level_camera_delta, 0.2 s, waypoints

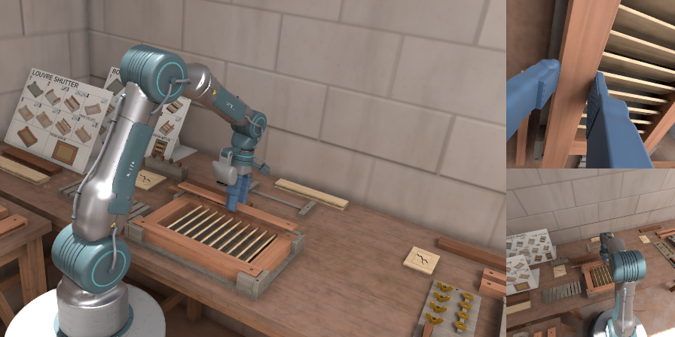R 8 674 1203, -10 99 -13, -50 -16 -85, 35. Base. Camera 761, 4 42 91, 99 -10 0

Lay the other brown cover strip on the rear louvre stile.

R501514502500499502489 B500500500
